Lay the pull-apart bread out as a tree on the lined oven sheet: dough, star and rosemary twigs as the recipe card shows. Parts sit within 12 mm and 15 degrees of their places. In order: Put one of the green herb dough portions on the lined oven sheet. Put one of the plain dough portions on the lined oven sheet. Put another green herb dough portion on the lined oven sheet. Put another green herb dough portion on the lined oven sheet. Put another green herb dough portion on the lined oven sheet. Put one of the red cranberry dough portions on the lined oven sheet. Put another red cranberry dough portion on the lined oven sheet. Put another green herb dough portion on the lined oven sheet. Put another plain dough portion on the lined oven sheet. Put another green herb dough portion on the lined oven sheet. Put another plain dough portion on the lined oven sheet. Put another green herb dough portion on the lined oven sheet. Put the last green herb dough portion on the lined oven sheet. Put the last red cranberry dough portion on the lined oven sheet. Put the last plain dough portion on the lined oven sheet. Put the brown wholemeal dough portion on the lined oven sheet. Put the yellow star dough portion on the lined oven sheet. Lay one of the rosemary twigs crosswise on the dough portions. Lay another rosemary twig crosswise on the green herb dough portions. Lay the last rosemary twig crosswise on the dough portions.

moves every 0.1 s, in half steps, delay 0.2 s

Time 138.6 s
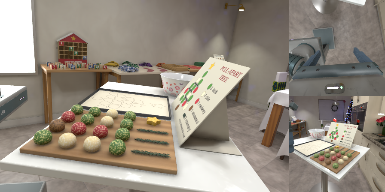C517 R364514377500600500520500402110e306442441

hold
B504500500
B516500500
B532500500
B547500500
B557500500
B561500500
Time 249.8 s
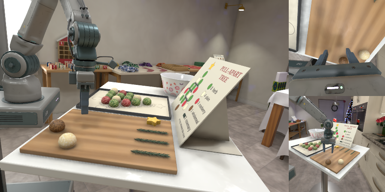C517 R453557385500600500536500407060e409451444

R492506403
R495512423
R497518452
R498520477
R500514494
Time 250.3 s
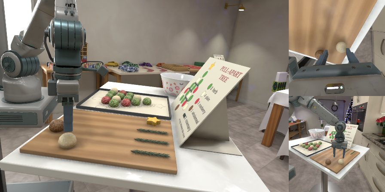C517 R451559359500600500537500407060e418459429

R500506500
hold
hold
hold
R500510500
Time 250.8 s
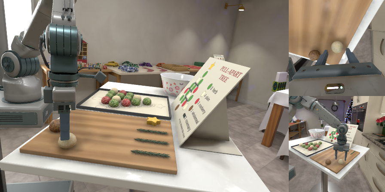C517 R451562356500600500537500407060e420461427

R501520497
R501530497
R501532497
R498528501
R500518500
R500508500
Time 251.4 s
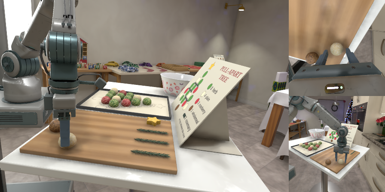C517 R451567356500600500537500407060e422463425

hold
hold
R500500500500500500480
hold
R500502500
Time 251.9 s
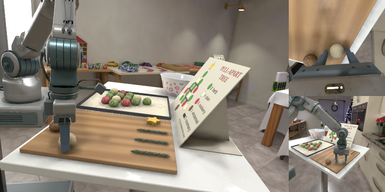C517 R451569356500600500537500407060e423464424

hold
hold
hold
R500484500e499496509
R500464506e492488518
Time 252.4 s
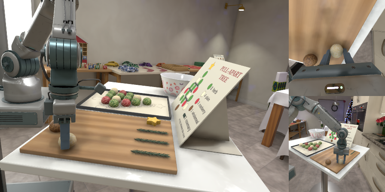C517 R451569356500600500537500407041e423464424

R503444531
R503442561
R506458590
R507480606
R508496614
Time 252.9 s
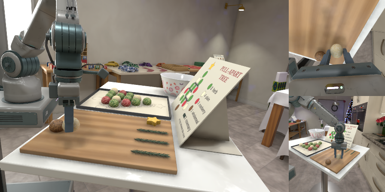C517 R452559364500600500537500407040e419459431

R507500617
R507500617
R506498615e457476550
R506498615e457480546
R507500617e457482539
